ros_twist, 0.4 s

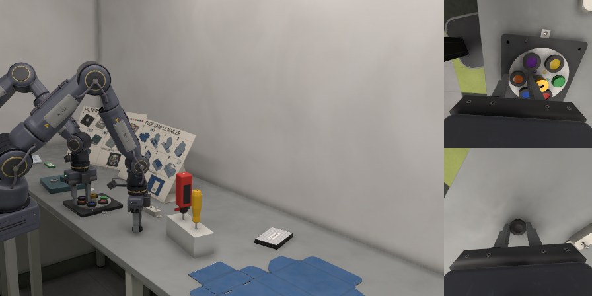R 376 -415 15, 0 0 -100, 83 56 0, 34. L 393 -112 36, 0 1 -100, 97 -26 0, 40. Base. Camera -678 -1422 651, 82 52 -24, 55 -84 4

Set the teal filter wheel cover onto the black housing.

right_twist: {linear: {x: -0.001, y: 0.000, z: 0.001}, angular: {x: 0.00, y: 0.00, z: 0.00}}
right_gripper: {position: 0.024}
left_twist: {linear: {x: 0.002, y: 0.000, z: 0.065}, angular: {x: 0.00, y: 0.00, z: 0.01}}
left_gripper: {position: 0.040}
cmd_vel: {linear: {x: 0.000, y: 0.000}, angular: {z: 0.000}}
